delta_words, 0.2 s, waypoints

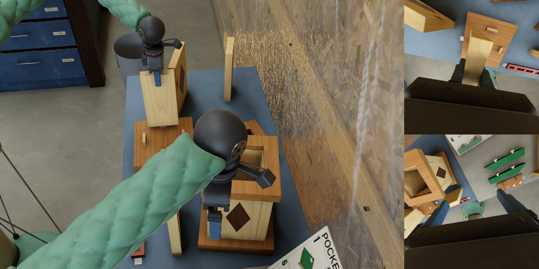R 21 664 419, 0 100 0, -12 0 -99, 110. L -177 885 1100, 0 100 1, 10 1 -100, 30. Camera 1175, -1 73 68, 100 2 0

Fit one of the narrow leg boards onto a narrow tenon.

R right 0 L left 1 down 18 away 1 tipaway 0 close 30
